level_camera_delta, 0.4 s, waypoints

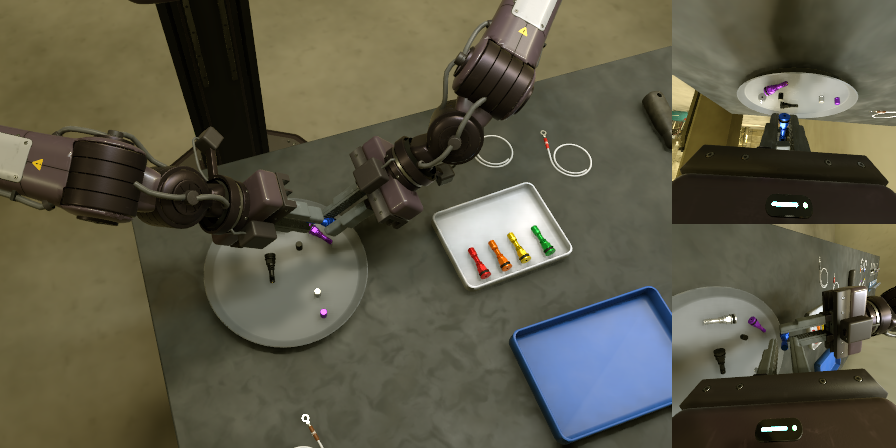R -31 730 410, 70 67 25, 67 -73 12, 17. L 3 753 421, -73 64 -25, 32 0 -95, 15. Base. Camera 824, 1 88 48, 100 -1 0

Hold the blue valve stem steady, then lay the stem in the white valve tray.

R500498500428429474500 L500500500500500500485 B500500500
